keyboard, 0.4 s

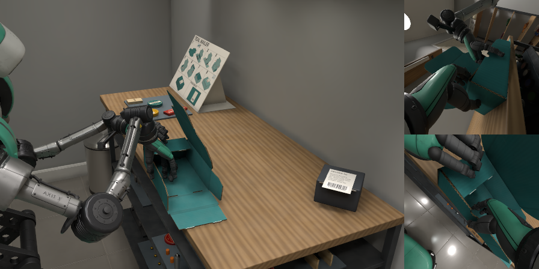R -147 638 1076, -24 95 -19, 76 30 57, 41, tips 16 51 123, 21 103 125, 4 110 123, -13 102 121, -28 102 104. L -135 605 1215, 83 52 -18, -27 68 68, 53, tips 14 -13 125, 21 -80 126, 4 -80 125, -13 -81 121, -27 -83 109. Base. Camera 1452, 0 42 91, 100 -1 0

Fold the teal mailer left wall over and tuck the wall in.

R> x15 L> f6 s1 i6 e2 j7 x4 thumb -1 2 -1 middle 0 5 0 ring 0 5 0 little 0 4 0
